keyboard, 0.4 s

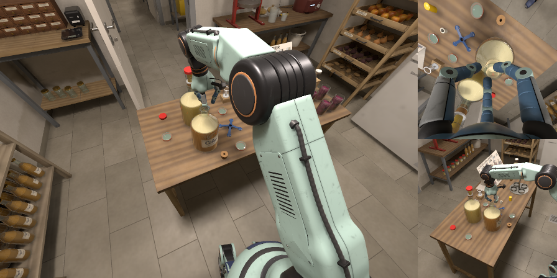R -4 476 540, 17 98 2, -90 17 -41, 26, tips 0 -21 146, 18 11 146, -18 11 146. Base. Camera 773, 0 81 59, 100 0 0

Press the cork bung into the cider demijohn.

> f17
